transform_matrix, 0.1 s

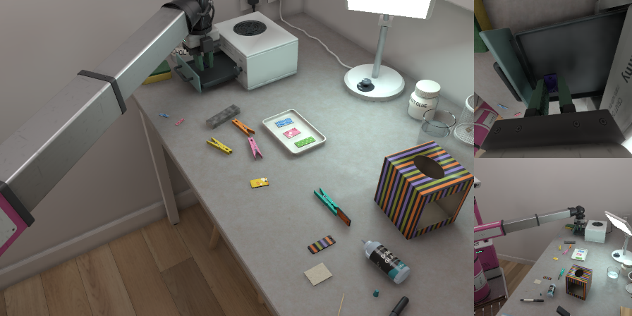R 119 1057 60, 1 0 -100, 70 71 0, 19. Camera 541 66 690, -24 69 -69, 96 28 -6
matrix: -0.711 0.704 0.006 0.119 0.704 0.711 0.000 1.057 -0.004 0.004 -1.000 0.060; gripper: 0.019

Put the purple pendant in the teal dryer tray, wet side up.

matrix: -0.709 0.705 0.005 0.119 0.705 0.709 0.000 1.057 -0.004 0.004 -1.000 0.042; gripper: 0.013
